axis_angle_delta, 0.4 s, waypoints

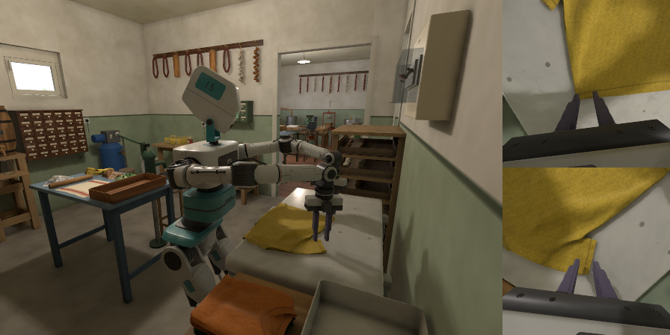R 585 -121 898, -1 0 -100, 91 41 -1, 33. L 599 155 897, -1 0 -100, -95 32 0, 33. Base. Camera 640 -1013 1388, -34 91 -24, 94 35 -1

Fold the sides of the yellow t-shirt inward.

right position: 0.3 -0.3 -3.2; rotation: -0.33 -0.89 -0.31 0.1; gripper: 3.0
left position: 0.3 -0.2 -3.1; rotation: -0.38 -0.92 0.10 0.2
base: 0.0 0.0 0.0
